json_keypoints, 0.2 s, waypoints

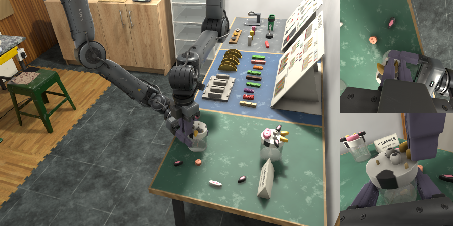R 360 79 44, 84 48 -24, 50 -87 0, 71. L 376 40 105, 1 0 -100, -88 -47 0, 12. Base. Camera 1169 -88 806, -79 8 -61, 17 98 -9
{"right": {"points": [258.8, 21.3, 72.0, 337.3, 118.8, 43.7, 382.4, 40.1, 43.3]}, "left": {"points": [374.9, 39.9, 224.6, 361.6, 32.3, 104.5, 389.6, 47.1, 104.7]}, "base": [0.0, 0.0, 0.000]}

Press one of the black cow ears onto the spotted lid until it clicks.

{"right": {"points": [259.7, 20.7, 70.8, 338.8, 116.5, 42.1, 382.0, 41.9, 41.7]}, "left": {"points": [375.6, 39.4, 226.6, 355.2, 28.7, 106.6, 396.4, 50.5, 106.7]}, "base": [-0.1, 0.2, 0.000]}
